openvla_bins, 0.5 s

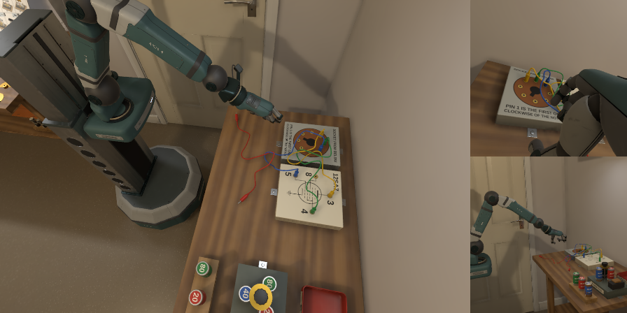R 113 -134 818, 36 30 88, 80 39 -46, 38, tips 15 10 114, 15 83 115, 6 44 74. Base. Camera 1556, -5 -52 -85

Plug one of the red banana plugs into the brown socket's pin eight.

75 109 179 89 78 95 102 128 128 128 128 128 128 128 128 128 128 128 128
